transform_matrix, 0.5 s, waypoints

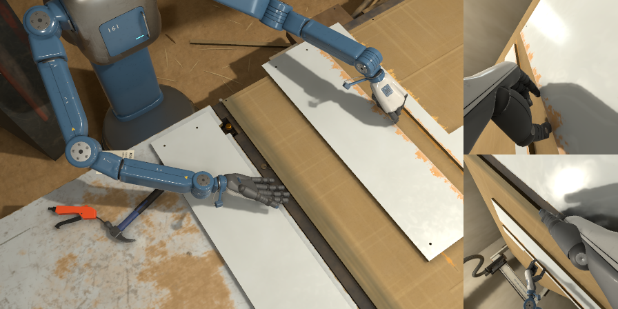R 890 205 149, 18 91 38, 38 29 -88, 40, tips 79 148 105, 38 204 138, 7 215 148, -24 202 142, -57 175 121. L 864 772 39, 0 28 -96, -100 -3 -1, 45, tips 15 -23 174, 18 -116 179, 8 -62 105, -14 -57 94, -30 -55 85. Camera 1474 -273 1768, -41 21 -89, 53 84 -5
right matrix: 0.906 0.382 0.180 0.890 -0.302 0.288 0.909 0.205 0.295 -0.878 0.376 0.149; gripper: 0.040; thumb: 0.079 0.148 0.105; index: 0.038 0.204 0.138; middle: 0.007 0.215 0.148; ring: -0.024 0.202 0.142; little: -0.057 0.175 0.121
left matrix: 0.031 -1.000 -0.001 0.864 -0.961 -0.030 0.277 0.772 -0.276 -0.007 -0.961 0.039; gripper: 0.045; thumb: 0.015 -0.023 0.174; index: 0.018 -0.116 0.179; middle: 0.008 -0.062 0.105; ring: -0.014 -0.057 0.094; little: -0.030 -0.055 0.085

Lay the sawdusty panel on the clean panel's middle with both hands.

right matrix: 0.908 0.377 0.183 0.891 -0.302 0.285 0.910 0.202 0.291 -0.881 0.372 0.146; gripper: 0.044; thumb: 0.079 0.148 0.106; middle: 0.005 0.221 0.140; ring: -0.027 0.210 0.133
left matrix: 0.000 -1.000 -0.008 0.875 -1.000 0.001 -0.032 0.676 0.032 0.008 -0.999 0.031; gripper: 0.065; thumb: 0.027 -0.006 0.177; index: 0.027 -0.127 0.178; middle: 0.008 -0.062 0.106; ring: -0.014 -0.058 0.094; little: -0.030 -0.056 0.085
